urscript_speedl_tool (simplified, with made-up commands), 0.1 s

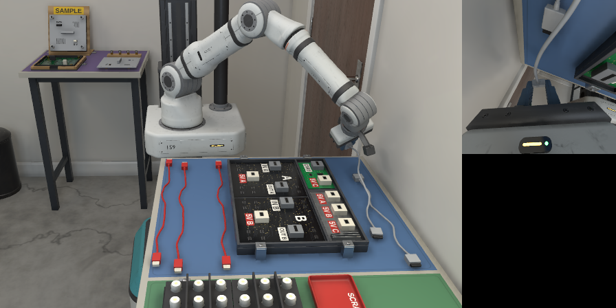R 354 564 1236, 12 73 67, -88 39 -26, 25. Base. Camera 1460, 1 44 90, 100 -2 0

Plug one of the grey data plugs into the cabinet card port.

speedl(in_tool([-0.058, -0.052, -0.024, 0.08, 0.48, -0.94]), a=5)
rq_move(253)
set_base([0.000, 0.000, 0.00])
